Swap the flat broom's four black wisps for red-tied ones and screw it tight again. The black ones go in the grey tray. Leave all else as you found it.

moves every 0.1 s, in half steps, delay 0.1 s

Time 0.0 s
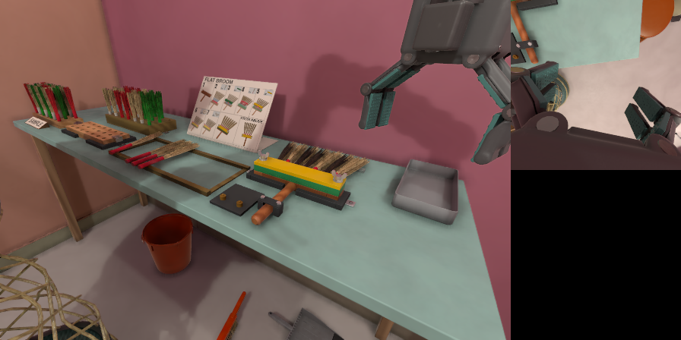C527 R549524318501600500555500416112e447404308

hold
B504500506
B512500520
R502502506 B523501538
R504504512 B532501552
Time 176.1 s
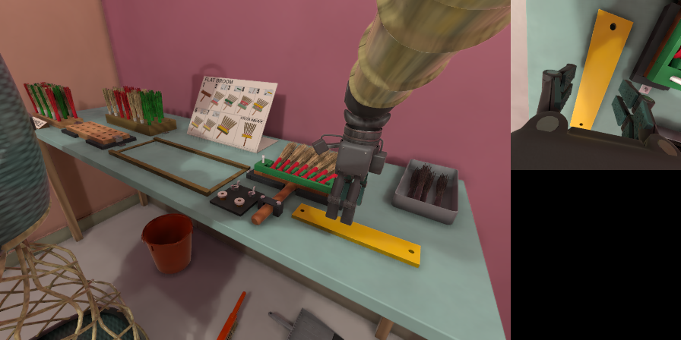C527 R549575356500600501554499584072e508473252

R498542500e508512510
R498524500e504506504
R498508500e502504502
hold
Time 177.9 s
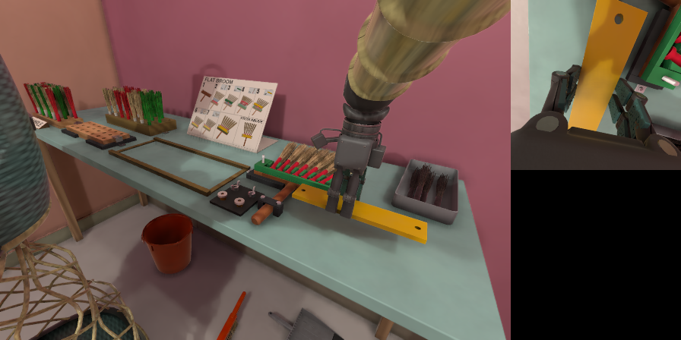C527 R548570358500600501554499584058e507472252

R455476581e513448574
R449488593e517448590
R447492595e515454594
R447494595e513460594
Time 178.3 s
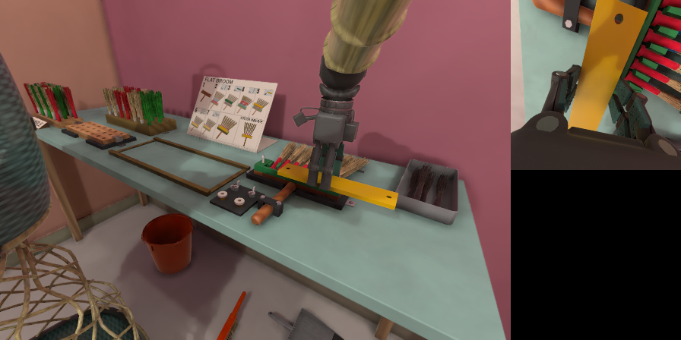C527 R539565375500600500554500584058e510461266

R447496595e509466596
R447494597e507468596
R449496595e505474594
R457502581e503482582
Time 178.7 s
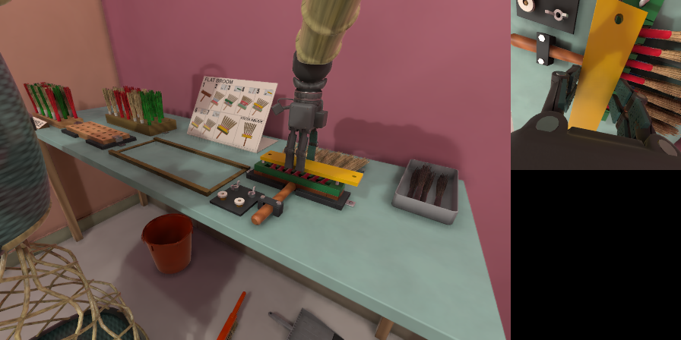C527 R528564396500600500554500584058e512452287

R467510560e503492564
R480512534e503498538
R490510514e502502518
R498506504e502504504
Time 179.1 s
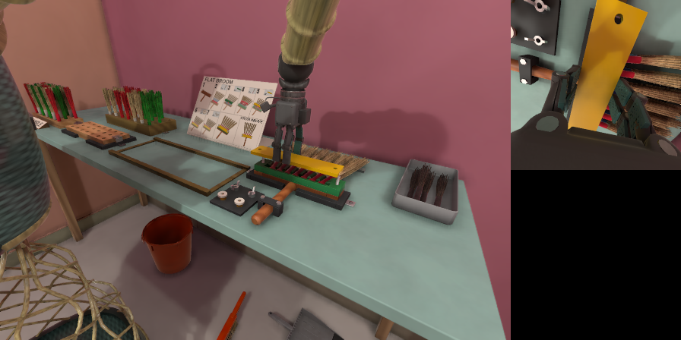C527 R522566407500600500554500584058e513449302

hold
hold
hold
R504498496
R510498492
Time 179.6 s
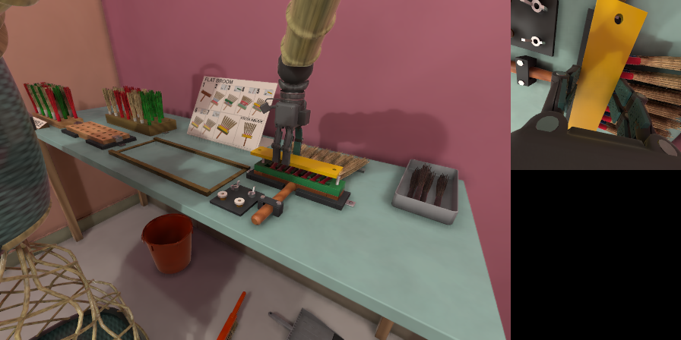C527 R522567407500600501554499584058e513450303

R514498490
R512498492500500498500
R506498496
hold
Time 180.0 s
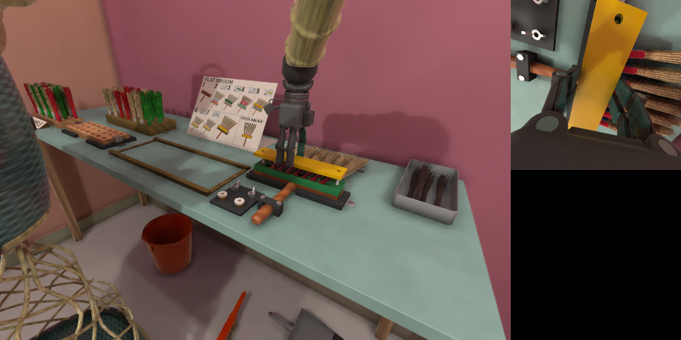C527 R525567405500600501554499584058e513450300

hold
R500500502
R500504500
R498508500
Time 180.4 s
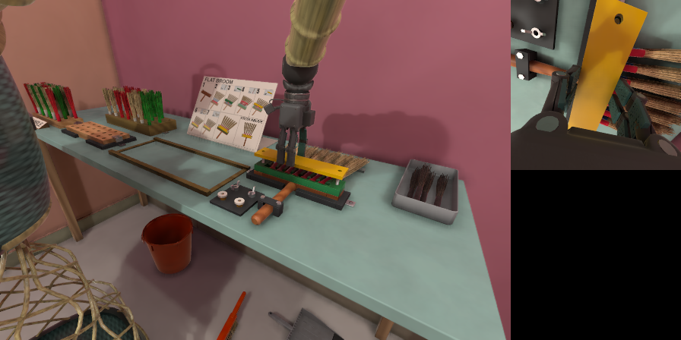C527 R525567405501600501554499584058e513450301

R498508500
R498508502
R500508502
R500510500
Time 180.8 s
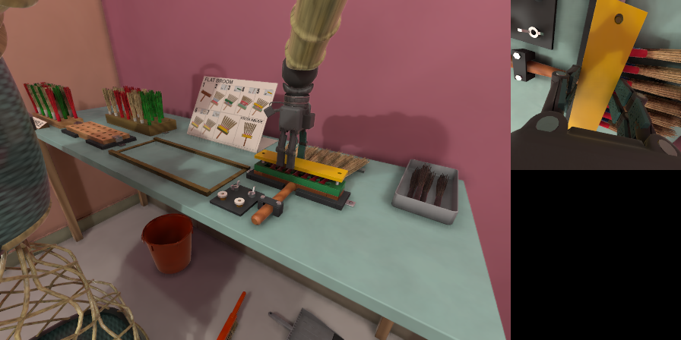C527 R525569405501600501554499584058e514451301

R498510500
R498510500
R498510500
R500510500
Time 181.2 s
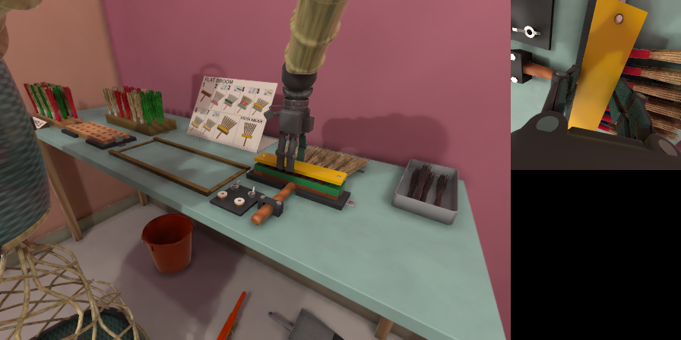C527 R525571405501600501554499584058e514452302

R500508500e504510500
R500508500
R498508500
R498504500
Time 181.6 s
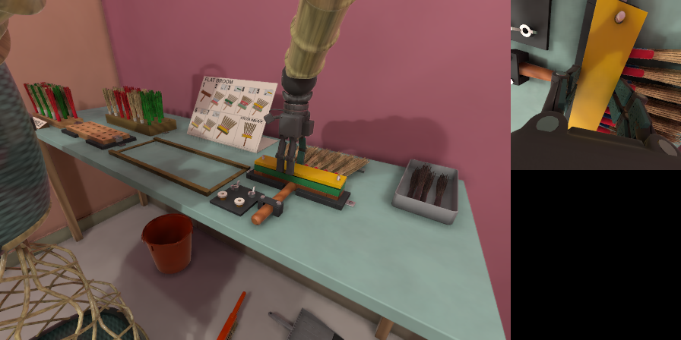C527 R525574405501600501554499584058e515453303

R498502500
hold
hold
R500498500500500500500
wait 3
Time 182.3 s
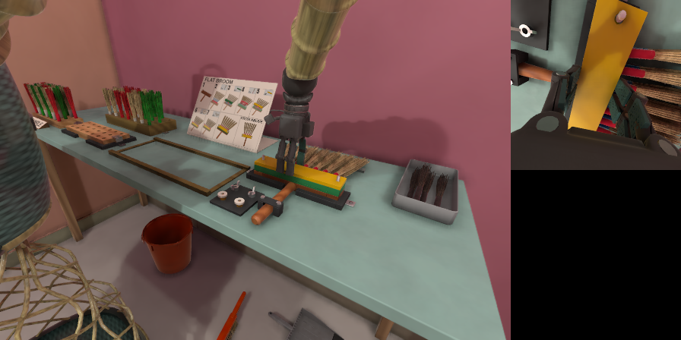C527 R525574405500600501554499584058e515453303

R498500502500500500512
hold
hold
hold
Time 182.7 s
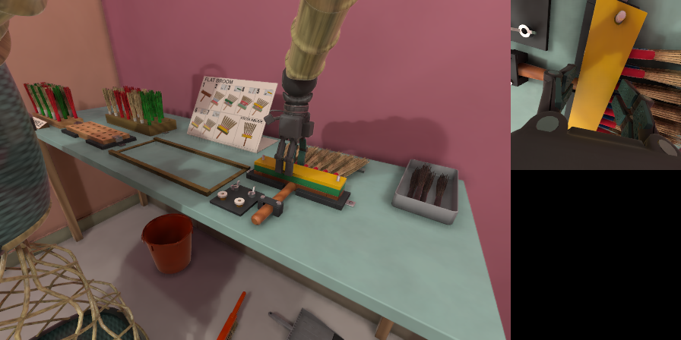C527 R525574405500600501554499584070e515453303

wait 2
R498490500
R496480496
R486472486
R472468474500500498466
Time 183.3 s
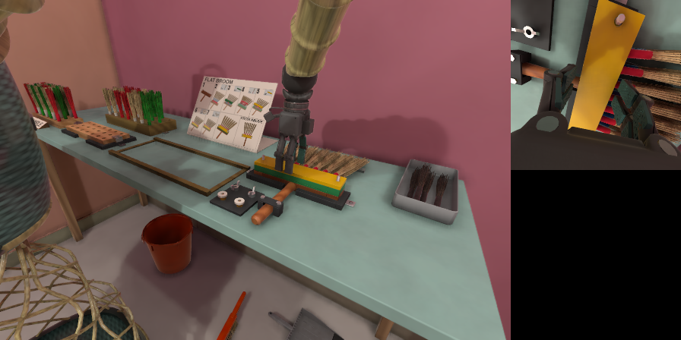C527 R525571405500600501554499584070e515453302

R451476455e487484450
R437486441e487492438
R429498433e487496436
R427504429498500502500e487498438
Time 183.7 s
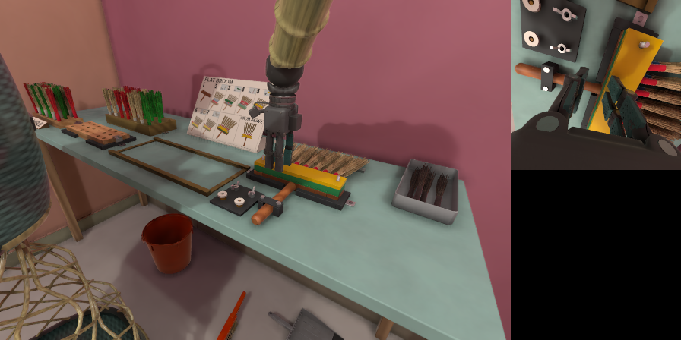C527 R514567394501600501554498584036e512449292

R425508429e487502440
R427514431e489508442
R433520437e493514450
R443522447
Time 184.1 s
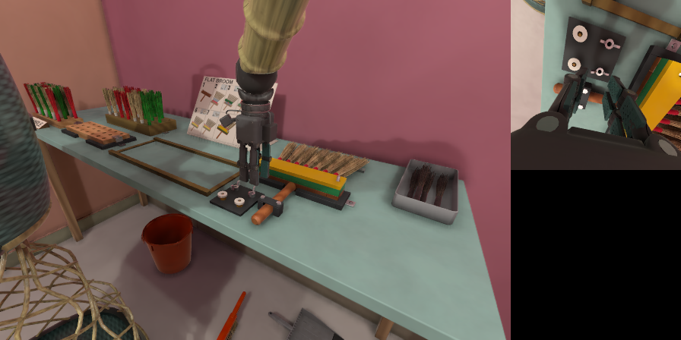C527 R498570379501600501554499584036e509450278

R462522465
R480516482
R492510492
hold
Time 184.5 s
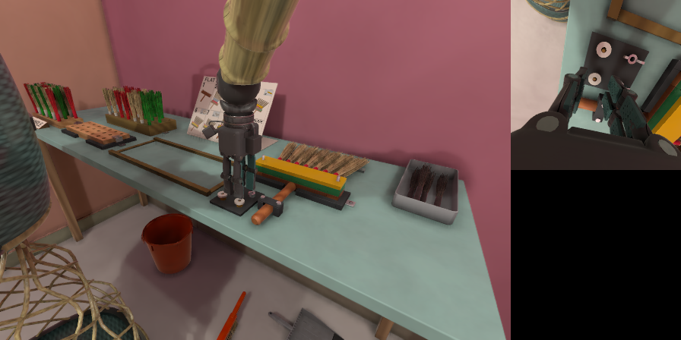C527 R491574373501600501554499584036e508452273

hold
R500498502
hold
hold
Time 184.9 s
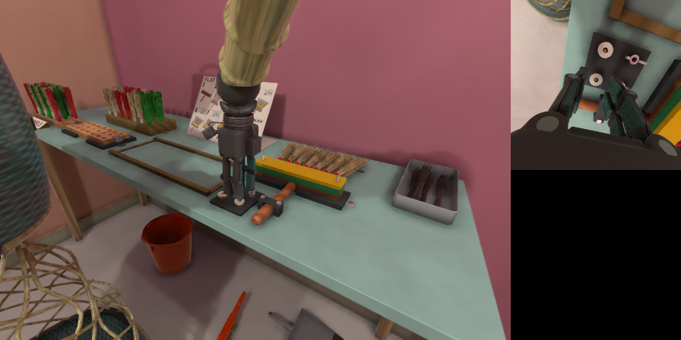C527 R491574373500600500554500584036e508452273

R498520500
R498538500
R500538502e514518518
R500524500e510514508
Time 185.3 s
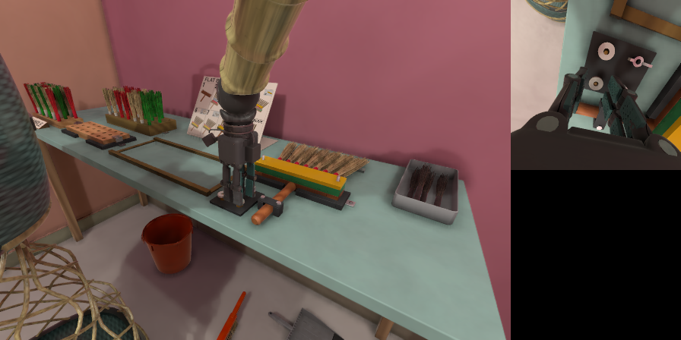C527 R491579373500600500554500584036e509453275

R500510498
R498502500
hold
R498500502500500500481
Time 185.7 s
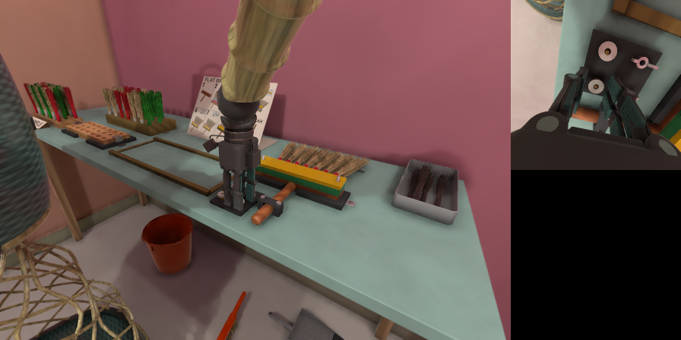C527 R491582373500600500554500584036e511454276

hold
hold
hold
hold
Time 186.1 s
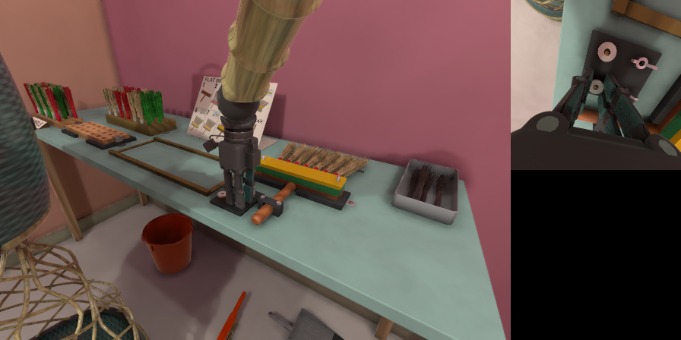C527 R491582373500600500554500584020e511454277

hold
R500492500500500500495
R502482500500502500500
R512466504500510500500
R528452506500522500500
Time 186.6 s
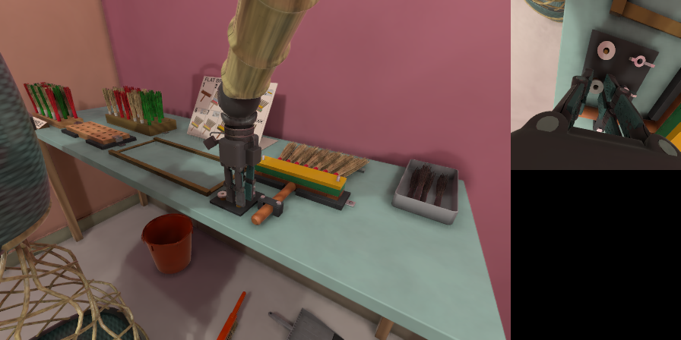C527 R491579373500600500555500584020e510454276

R552448511500540500500e486488474
R574450515500556500500e488490482
R586462517498564500500e492488498
R592472521498568498500e496486512
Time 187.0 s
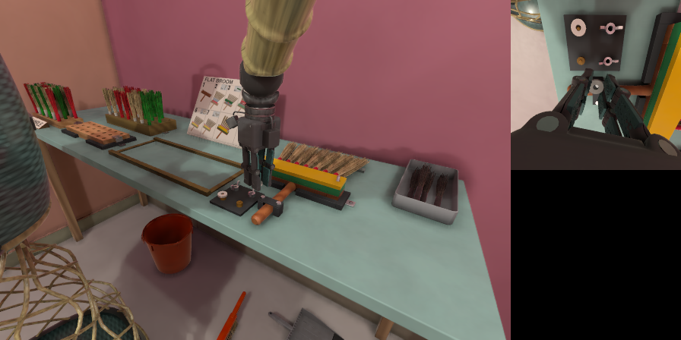C527 R504568375500600501579500561020e507451271

R594484525500570498500e500486526
R596492527500570498500e504486534
R598496527500568498500e509490542
R600500527500568498500e509492546
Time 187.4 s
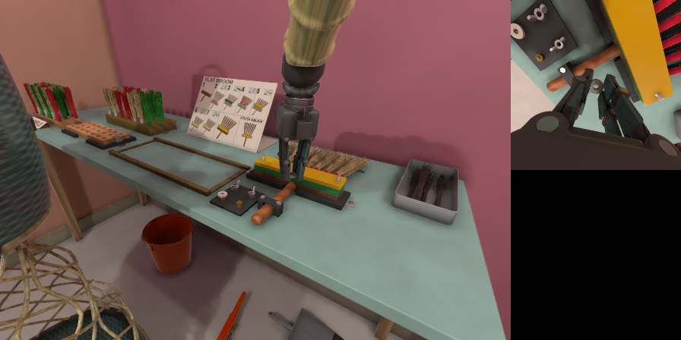C527 R525565380500600500599500513020e507449275

R600500527500570498500e509492548
R596500525500568498500e509496550
R582502523500558498500e509496548
R566506517500548498500e509500540
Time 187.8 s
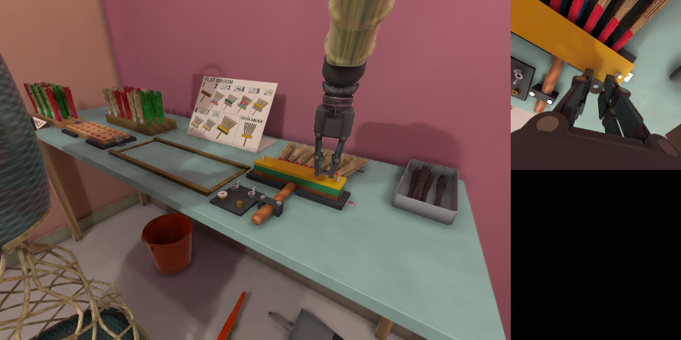C527 R546565385500600500593500464020e510448286

R542508511500530498500
R520508506500514498500
hold
R500498500500502498500
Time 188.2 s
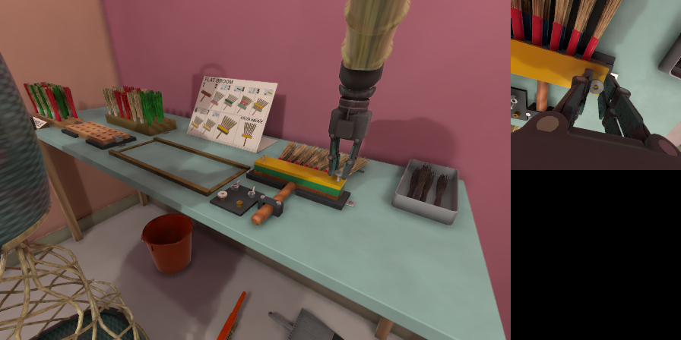C527 R555567387500600500584500446020e511448293

R498498500
hold
hold
R498504500
R498506500
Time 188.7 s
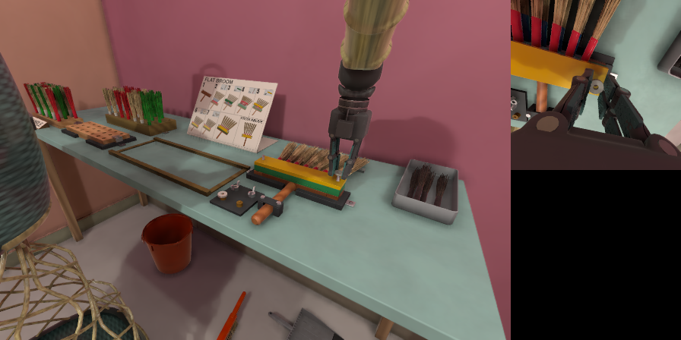C527 R555567387501600500584499446020e511448293

R498508500
R498510500
R498510500
R498510502
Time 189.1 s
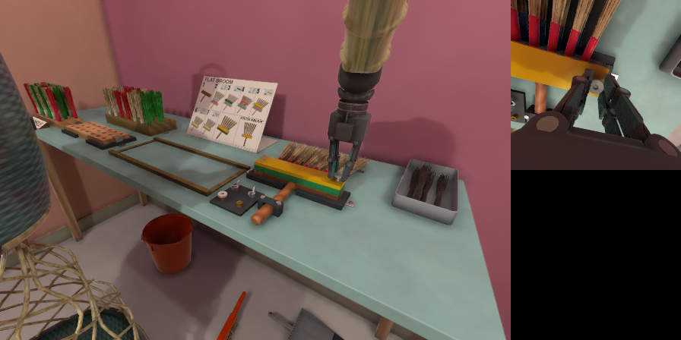C527 R554569387501600500584499446020e511448294

R500510502
R500510500
R500508500
R498506500
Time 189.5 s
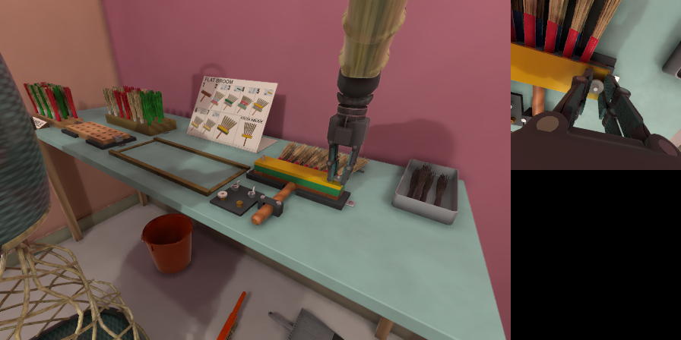C527 R555571387501600500584499446020e512449295

R498504500
hold
R500500500
R500500500500500500500
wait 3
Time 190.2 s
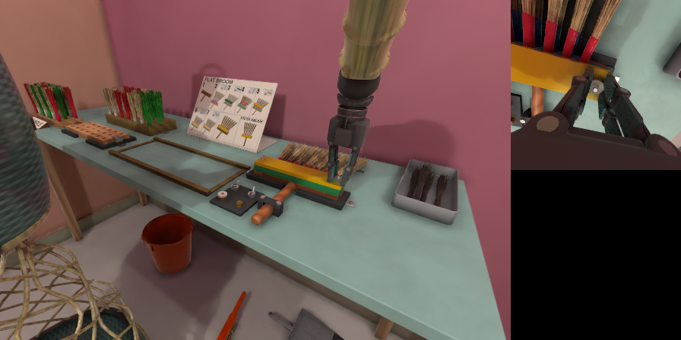C527 R555572387501600500584500446020e512449294

hold
R498500500500500500512
hold
hold
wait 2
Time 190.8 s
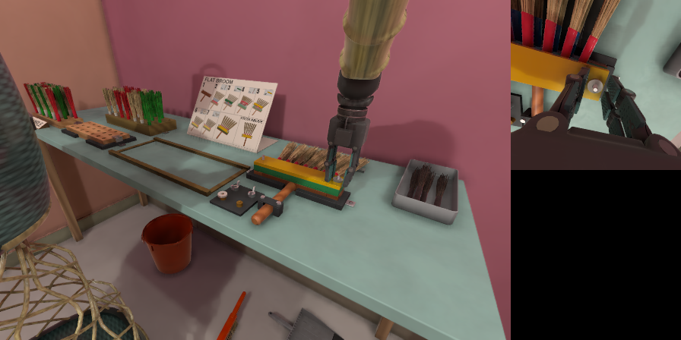C527 R555572387501600500584500446032e512449294

hold
R498488502
R494474500
R478462496
R458462491500500500508
R436470487e480474468
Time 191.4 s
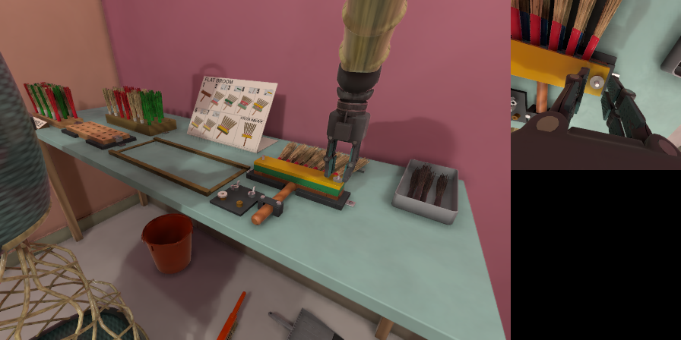C527 R553567386501600500584500446032e510447293

R416484481e480474468
R406496479e478474472
R402500479e478474480
R400506485e482476490
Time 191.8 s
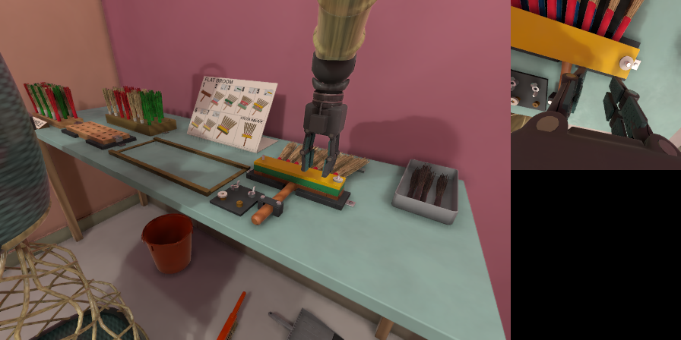C527 R536563383501600501584500446040e506441286

R400512493e486476506
R402520503e488476524
R404526511e493478540
R414530513e497484546
